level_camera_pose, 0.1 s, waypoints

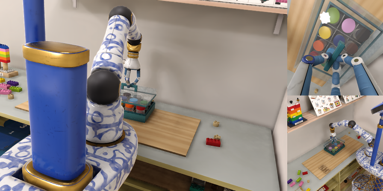R -30 466 1335, -2 99 -10, 30 10 95, 7, tips 0 -18 145, 6 6 143, -6 6 142. Base. Camera 625, 3 36 93, 100 -10 0
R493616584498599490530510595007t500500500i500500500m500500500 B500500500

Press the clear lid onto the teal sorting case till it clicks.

R493624583497600494529506596000t500520489i483487486m516488487 B500499500
